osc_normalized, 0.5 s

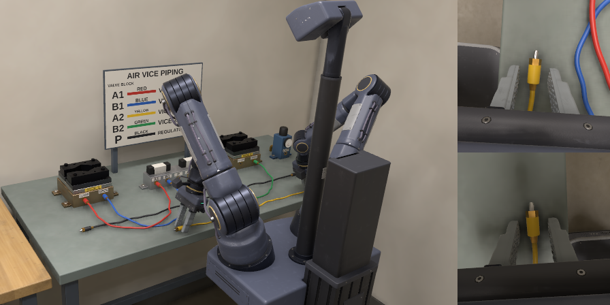R 339 -401 15, 0 -35 -94, -100 0 0, 32. L 342 181 15, 0 35 -94, 100 1 0, 33. Base. Camera -858 959 861, 73 -57 -38, -59 -80 7

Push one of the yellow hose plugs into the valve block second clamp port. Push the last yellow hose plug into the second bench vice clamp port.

[0.000, -0.003, 0.000, 0.000, 0.000, 0.000, 0.99, 0.002, 0.000, -0.001, 0.000, 0.000, 0.000, 1.00, 0.000, 0.000, 0.000]
